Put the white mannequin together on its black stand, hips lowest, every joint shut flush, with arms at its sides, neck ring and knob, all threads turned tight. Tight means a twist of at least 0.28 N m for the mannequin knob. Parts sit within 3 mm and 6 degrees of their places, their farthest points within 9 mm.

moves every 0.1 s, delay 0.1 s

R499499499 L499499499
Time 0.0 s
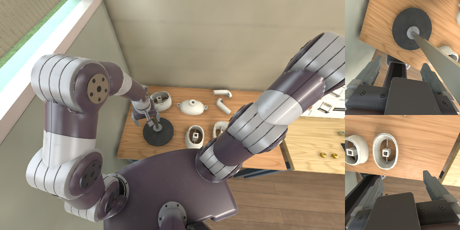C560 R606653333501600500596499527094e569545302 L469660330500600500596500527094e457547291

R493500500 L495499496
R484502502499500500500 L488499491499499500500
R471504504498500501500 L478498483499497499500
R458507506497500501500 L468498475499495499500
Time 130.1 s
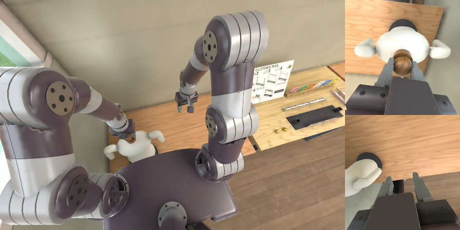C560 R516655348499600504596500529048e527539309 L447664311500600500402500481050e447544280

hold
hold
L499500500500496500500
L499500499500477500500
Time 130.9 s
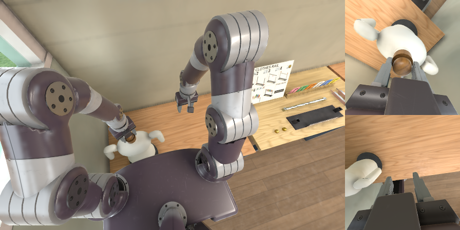C560 R516655348499600504596500529048e527540309 L447664311500600500450500413048e447544280

L500499498500444500500
L500500499500445500500
L500500498500445500500
L501499498500444500500
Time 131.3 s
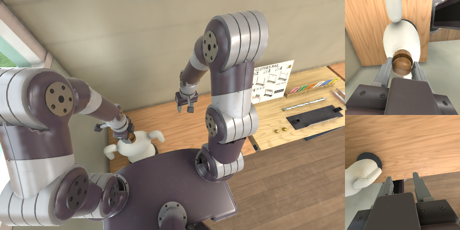C560 R516655348499600504596500529048e527539309 L447664310500600500531500405048e447544280

L501499498500444500500
L501499499500445500500
L501499499500445499500
L501500499500445499500
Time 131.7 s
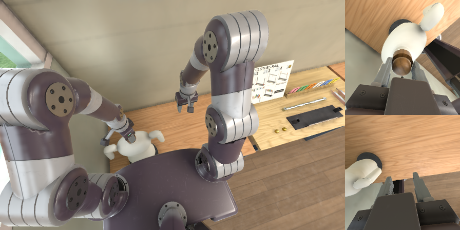C560 R516655348499600504596500529048e527539309 L447664310500600500591500459048e447544280

L501500498500444500500
L501499499500444500500
L501499499500445500500
L501499499500445500500
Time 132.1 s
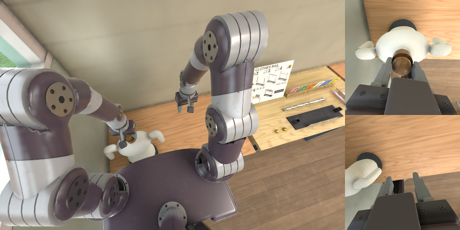C560 R516655348499600504596500529048e527539309 L447664310500600500595500531048e447544280

L501499500501444500500
L500499500501444500500
L500500499500445500500
L500500500500445500500
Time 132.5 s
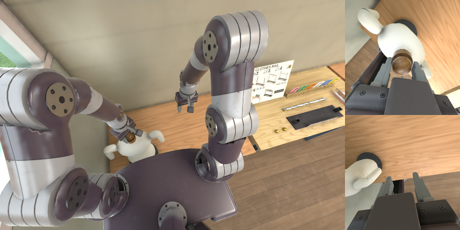C560 R516655348499600504596500529048e527539309 L448664311500600500540500591048e447544280

L500499500500445500500
L500499499500444500500
L500499499501444500500
L500499499501445500500
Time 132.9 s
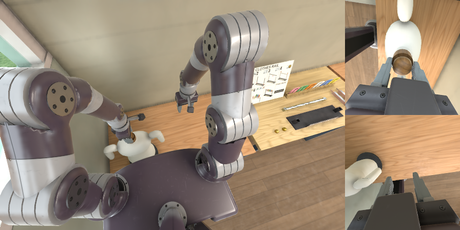C560 R516655348499600504596500529048e527539309 L447664311500600500459500591048e447544280

L499499499500445500500
L499500499500445500500
L499500499500448500500
L500499499501468500500
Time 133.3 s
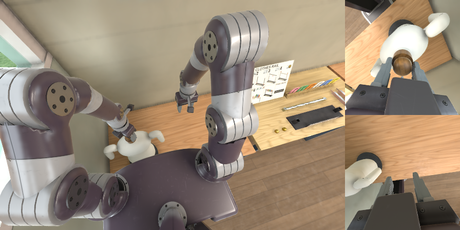C560 R516655348499600504596500529048e527539309 L447664311500600500406500533048e447544281

L500499499501489500500
hold
L500500499500500500488
hold
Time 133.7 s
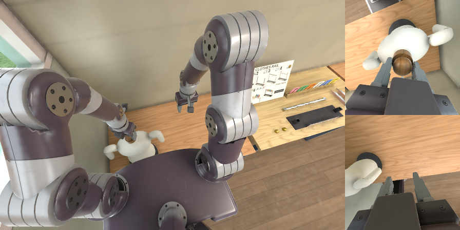C560 R516655348499600504596500529048e527539309 L447664311500600500403500523040e447544280

hold
hold
L501499499500504500496
L501499499500523500500
L501499499500544500500
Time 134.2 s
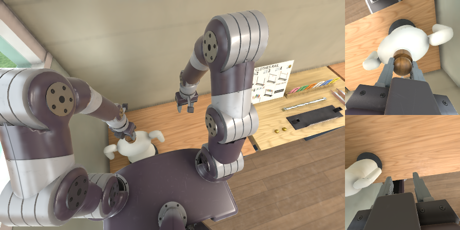C560 R516655348499600504596500529048e527539309 L447664311500600500407500537039e447544280

L501499499500554500500
L501499499500555500500
L501499499500555501500
L501499499500556501500
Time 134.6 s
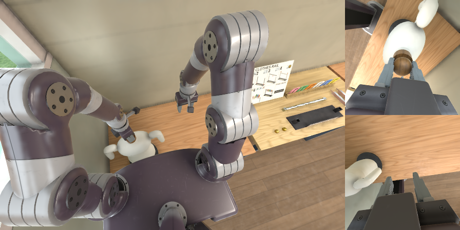C560 R516655348499600504596500529048e527539309 L447664311500600500463500593039e447544280

L501499499500556500500
L501499499500556500500
L501499498500555500500
L501499498500555500500
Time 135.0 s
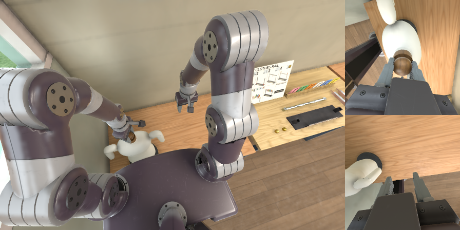C560 R516655348499600504596500529048e527539309 L447664311500600500536500593039e447544280

L501499498500556500500
L501499498500556500500
L501499498500555500500
L501499498500555500500
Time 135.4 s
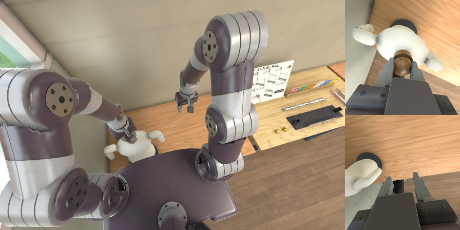C560 R516655348499600504596500529048e527539309 L447664310500600500593500536039e447544280

L501499499500556500500
L501499499500556500500
L501499499500555500500
L501499499500555500500
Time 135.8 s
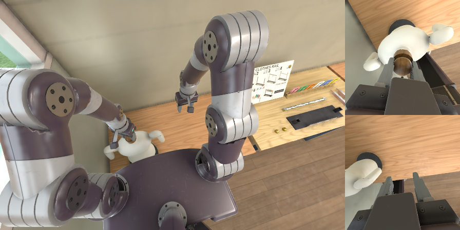C560 R516655348499600504596500529048e527539309 L447664310500600500584500446039e447544280

L501499499500556500500
L501499499501556500500
L501500499501555500500
L501500499500555500500
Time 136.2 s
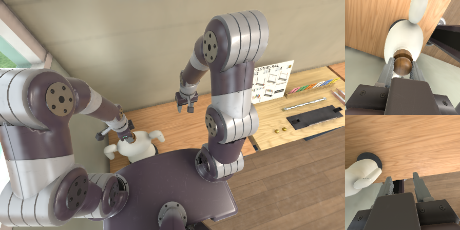C560 R516655348499600504596500529048e527539309 L447664310500600500516500401039e447544280

L501500499500555500500
L501500499500556500500
L501500499500556500500
L501500499500555500500
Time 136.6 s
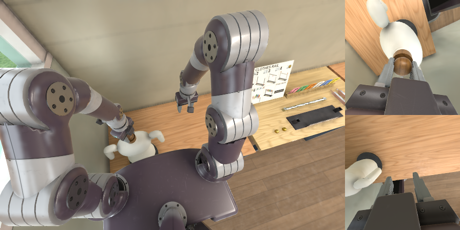C560 R516655348499600504596500529048e527539309 L447664311500600500437500422039e447544281

L501500499500555500500
L501500499500552500500
L501500499500533500500
hold
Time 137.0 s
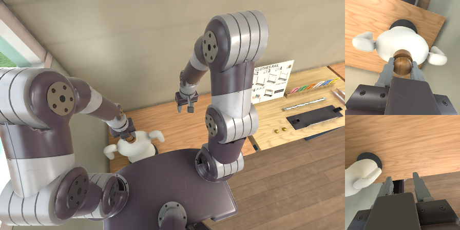C560 R516655348499600504596500529048e527540309 L447664311500600500402500480039e447544281

hold
hold
L501499499500500500510
L500499499500500500509
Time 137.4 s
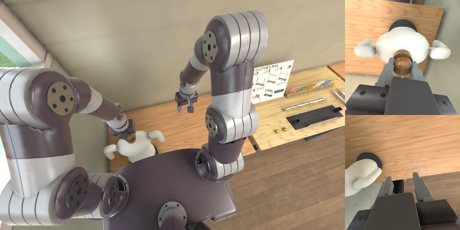C560 R516655348499600504596500529048e527539309 L447664311500600500402500481048e447544281

hold
hold
L500500499501487500500
L500500498501465500500
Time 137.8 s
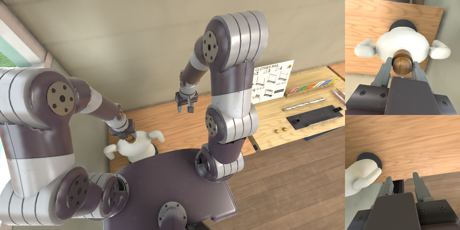C560 R516655348499600504596500529048e527539309 L447664311500600500406500467048e447544281

L500499498500450500500
L500499498500445500500
L500499498500445500500
L500499498500445500500
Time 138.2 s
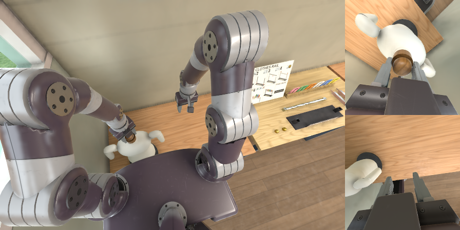C560 R516655348499600504596500529048e527539309 L447664311500600500450500413048e447544280

Re500500499 L500500498500444500500e500498503
L500500498500444500500
L501499499500445500500
L501499498500445500500
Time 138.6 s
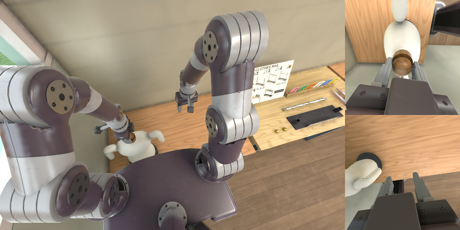C560 R516655348499600504596500529048e527539309 L447664310500600500541500409048e447544281

L501499498500444500500
L501499498500444500500
L501500499500445500500
L501500499501445500500
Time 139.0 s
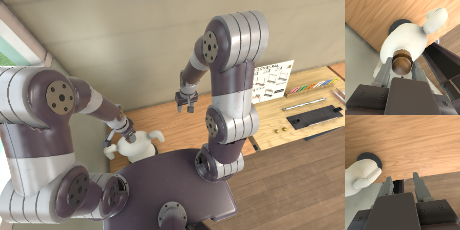C560 R516655348499600504596500529048e527539309 L447664310500600500591500460048e447544281

L501499499501445500500
L501499499500445499500
L501499499500444499500
L500500499500444500500
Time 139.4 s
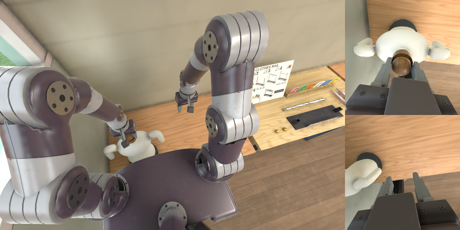C560 R516655348499600504596500529048e527539309 L448664310500600500586500550048e447544281

L500499500500445500500
L501499500500445500500
L501499500501444500500
L500500500501444500500
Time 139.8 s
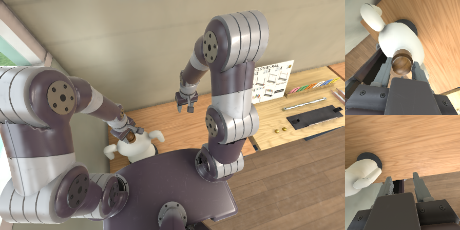C560 R516655348499600504596500529048e527539309 L448664311500600500520500598048e447544281

L500500499500445500500
L500499499500445500500
L499499500501445500500
L499499500501445500500
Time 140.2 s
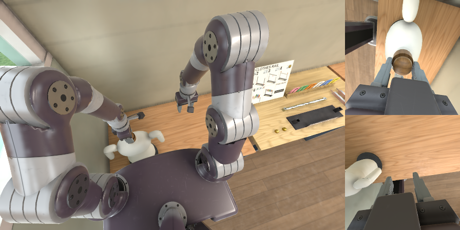C560 R516655348499600504596500529048e527539309 L447664311500600500450500587048e447544281

L499499499500444500500
L500499499500444500500
L500500499500457500500
L500500499501480500500
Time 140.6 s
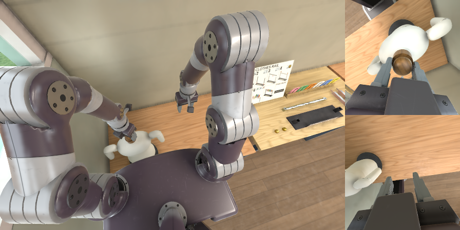C560 R516655348499600504596500529048e527539309 L447664311500600500403500524048e447544281

L500499499501495500500
hold
L500499498500500500488
hold
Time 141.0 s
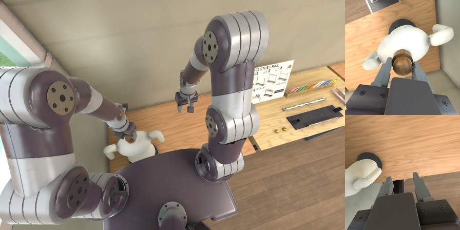C560 R516655348499600504596500529048e527539309 L447664311500600500403500523040e447544281

hold
hold
L501500499500513500494
L501500499500535500500
L501500498500550500500
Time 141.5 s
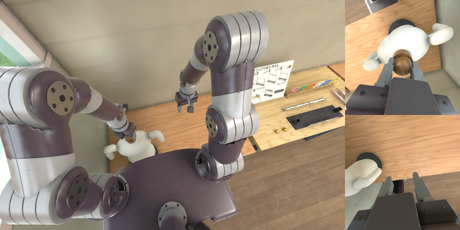C560 R516655348499600504596500529048e527539309 L447664311500600500411500545040e447544281

L501500498500555500500
L501500498500556500500
L501500498500556501500
L501500498500555501500
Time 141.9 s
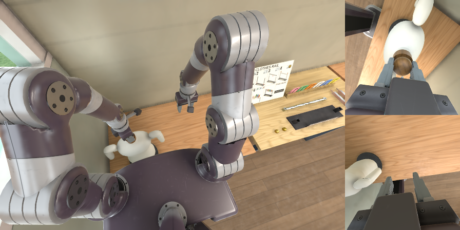C560 R516655348499600504596500529048e527540309 L448664311500600500474500597040e447544281

L501500498500555500500
L501500499500547500500
L501500499500533500500
L501500499500522500500
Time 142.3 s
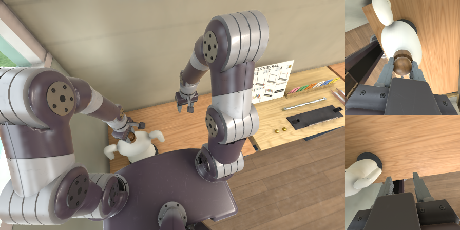C560 R516655348499600504596500529048e527540309 L448664311500600500536500593040e447544281

L501500499500519500500
L501500499500518500500
L501500499500518500500
L501500499500526500500
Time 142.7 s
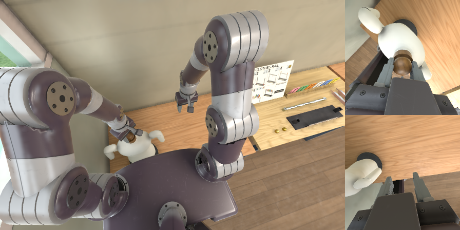C560 R516655348499600504596500529048e527540309 L448664310500600500562500579040e447544281

L501500499500541500500
L501500499500552501500
L501500499500555501500
L501500499500555500500
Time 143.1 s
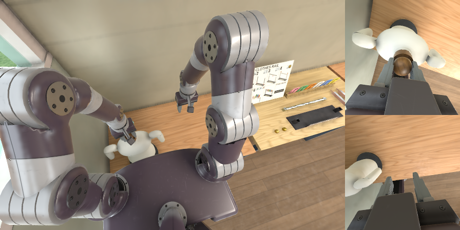C560 R516655348499600504596500529048e528540309 L448664310500600500599500516040e447544281

L501500499500556500500
L501500499500556501500
L501500499500555501500
L501500499500555500500
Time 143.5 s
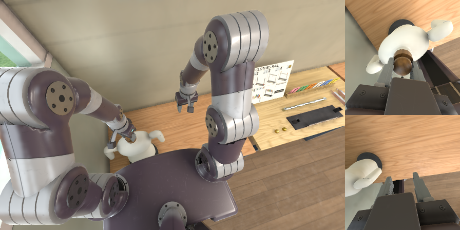C560 R516655348499600504596500529048e528539309 L447664310500600500578500438040e447544281

L501500499500556500500
L501500499501556500500
L501500499501555500500
L501500499500555500500
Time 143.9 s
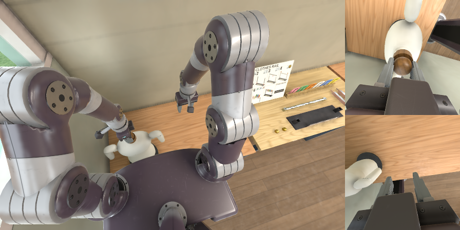C560 R516655348499600504596500529048e527539309 L447664310500600500506500400040e447544281

L501500499501556500500
L501500499501548500500
L501500499500532500500
L501500498501522500500
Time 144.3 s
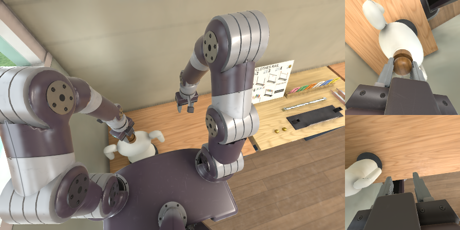C560 R516655348499600504596500529048e527539309 L447664311500600500445500416040e447544281

L501500498501519500500
L501500498500518500500
L501500498500518500500
L501500498500527500500
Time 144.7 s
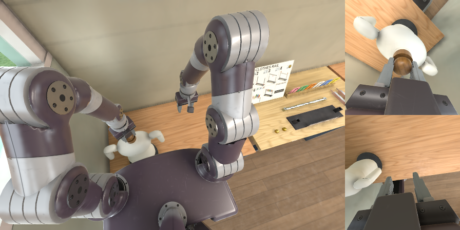C560 R516655348499600504596500529048e527539309 L447664311500600500421500438040e447544281

L501500499500541500500
L501500499500539500500
L501500498500521500500
hold
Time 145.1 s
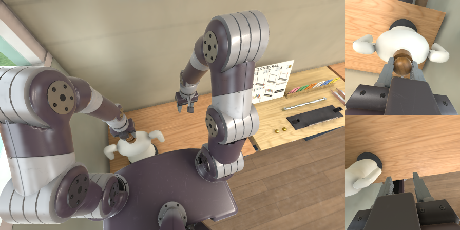C560 R516655348499600504596500529048e527539309 L447664311500600500402500481040e447544281

hold
hold
L501500498500499500510
L501500498500499500508
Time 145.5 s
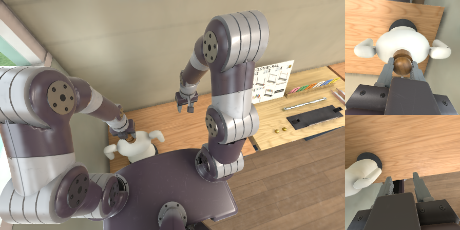C560 R516655348499600504596500529048e527539309 L447664311500600500402500482050e447544281

hold
hold
L499499499500488500500
L499499499500465500500
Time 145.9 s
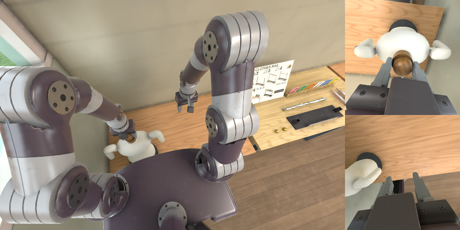C560 R516655348499600504596500529048e527540309 L447664311500600500402500479048e447544281

L499500499500449500500
L500500499500445500500
L500500498500445500500
L500499498500445500500
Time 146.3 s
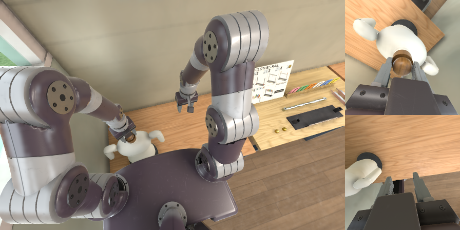C560 R516655348499600504596500529048e527539309 L447664311500600500441500419048e447544281

L500499498500444500500
L500500498500444500500
L501500498500445500500
L501499498500445500500
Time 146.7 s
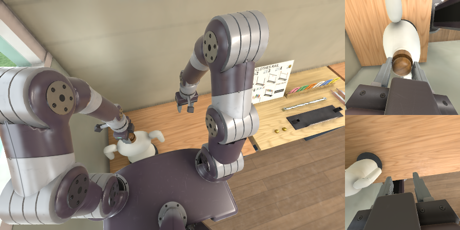C560 R516655348499600504596500529048e527539309 L447664310500600500531500405048e447544281

L501499498500444500500
L501500499500444500500
L501500499500445500500
L501499499500445500500
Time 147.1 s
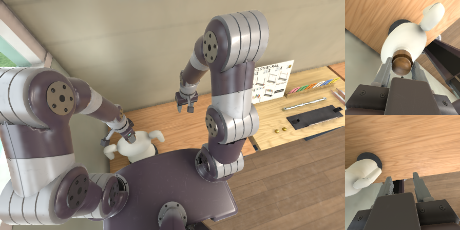C560 R516655348499600504596500529048e527539309 L447664310500600500587500450048e447544281

L501499499500445500500
L501500499500445500500
L501500499500444500500
L501499499501444500500
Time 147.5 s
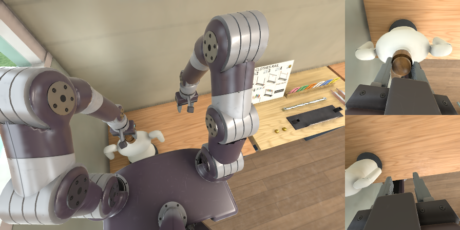C560 R516655348499600504596500529048e527539309 L447664310500600500595500531048e447544281

L500499500501445500500
L500499500500445499500
L500500500500444499500
L500500500500444500500
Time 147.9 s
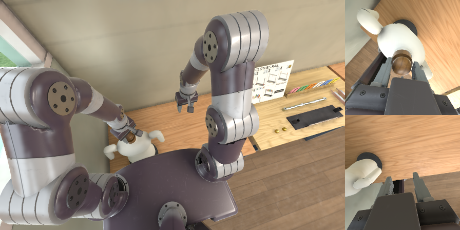C560 R516655348499600504596500529048e527539309 L448664311500600500541500591048e447544281

L500499499500445500500
L500499499501445500500
L500500499501444500500
L500500499500444500500
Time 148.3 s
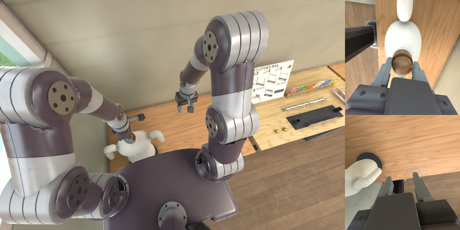C560 R516655348499600504596500529048e527539309 L447664311500600500450500586048e447544281

L499500499500445500500
L499499500500445500500
L500499499500457500500
L500500499500479500500
